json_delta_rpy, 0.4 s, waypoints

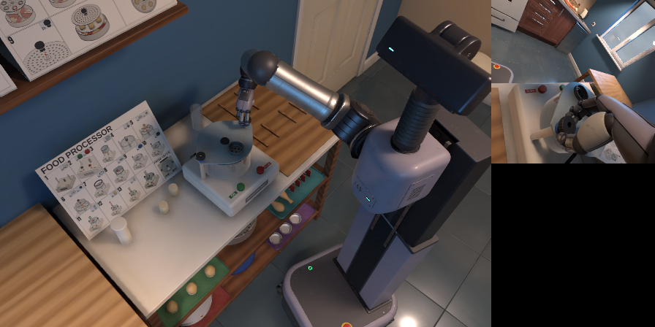R 227 -494 219, 0 0 -100, 68 73 0, 22, tips 12 21 104, 20 57 105, 5 56 104, -8 34 51. Base. Camera 663 388 1257, -27 -54 -80, -90 44 0

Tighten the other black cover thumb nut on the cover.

{"arm": {"position": {"x": -0.3, "y": -1.0, "z": 1.3}, "rotation": {"roll": 0.0, "pitch": -0.2, "yaw": -56.9}, "grip": 0.09, "thumb": {"thumb_x": 3.0, "thumb_y": 18.4, "thumb_z": -5.9}, "index": {"index_x": -1.7, "index_y": -10.3, "index_z": -3.0}, "middle": {"middle_x": 0.0, "middle_y": -8.1, "middle_z": -2.0}, "ring": {"ring_x": 0.0, "ring_y": 0.0, "ring_z": -1.6}}, "base": {"forward": 0.1, "left": 0.0, "turn_left": 0.0}}
